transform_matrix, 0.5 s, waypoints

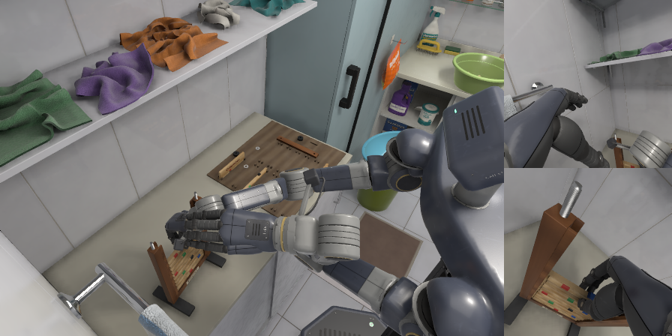R 681 -7 999, 1 3 -100, 95 -33 0, 10, tips 15 32 125, 24 57 126, 6 57 125, -10 43 56, -22 42 51. L 511 125 1321, 62 -34 -71, -78 -34 -52, 96, tips 15 12 123, 21 -106 124, 4 -106 125, -13 -107 122, -28 -104 102. Base. Camera 379 486 1852, 13 -70 -70, -98 -18 0
right matrix: 0.326 0.945 0.013 0.681 0.945 -0.326 0.026 -0.007 0.029 0.003 -1.000 0.999; gripper: 0.010; thumb: 0.015 0.032 0.125; index: 0.024 0.057 0.126; middle: 0.006 0.057 0.125; ring: -0.010 0.043 0.056; little: -0.022 0.042 0.051
left matrix: 0.071 -0.784 0.616 0.511 -0.877 -0.344 -0.336 0.125 0.475 -0.517 -0.712 1.321; gripper: 0.096; thumb: 0.015 0.012 0.123; index: 0.021 -0.106 0.124; middle: 0.004 -0.106 0.125; ring: -0.013 -0.107 0.122; little: -0.028 -0.104 0.102
base: 0.000 0.000 0.000

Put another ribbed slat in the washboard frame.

right matrix: 0.326 0.945 0.012 0.675 0.945 -0.326 0.026 -0.006 0.029 0.002 -1.000 1.026; gripper: 0.024; thumb: 0.015 0.023 0.125; index: 0.024 0.067 0.126; middle: 0.006 0.067 0.125; ring: -0.010 0.042 0.058; little: -0.021 0.041 0.052
left matrix: 0.071 -0.784 0.616 0.511 -0.877 -0.344 -0.336 0.125 0.476 -0.516 -0.712 1.321
